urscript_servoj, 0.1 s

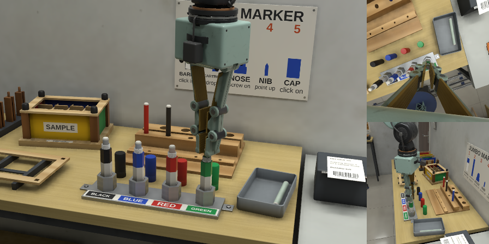R joints 30 44 94 0 43 0, 752 -416 140, 0 0 -100, -50 -87 0, 11. Torso joints 144. Camera -163 -594 508, 92 23 -33, 25 -97 2
servoj([0.5227, 0.7596, 1.6345, -0.0011, 0.7460, 0.0029])
rq_move(239)
set_torso([0.144])

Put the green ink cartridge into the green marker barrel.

servoj([0.5226, 0.7619, 1.6371, -0.0013, 0.7408, 0.0032])
rq_move(244)
